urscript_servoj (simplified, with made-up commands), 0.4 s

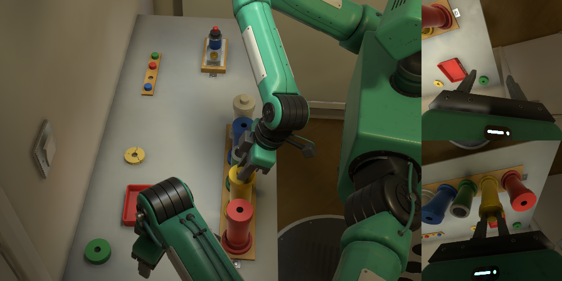R joints 115 -3 -93 118 -89 81 -68, 357 136 184, 35 6 -94, -18 98 0, 22. L joints 121 79 -104 121 98 -91 28, 474 399 210, 17 -4 -99, 25 97 0, 71. Torso joints 542. Camera 267 815 1085, 15 -63 -76, -97 -24 1
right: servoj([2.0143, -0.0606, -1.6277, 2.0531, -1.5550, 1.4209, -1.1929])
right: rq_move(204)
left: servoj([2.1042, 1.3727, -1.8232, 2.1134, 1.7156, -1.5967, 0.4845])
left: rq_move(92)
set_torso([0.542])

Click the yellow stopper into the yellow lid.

right: servoj([2.0173, -0.0594, -1.6216, 2.0507, -1.5488, 1.4244, -1.1972])
right: rq_move(222)
left: servoj([2.1032, 1.3731, -1.8240, 2.1137, 1.7145, -1.5953, 0.4844])
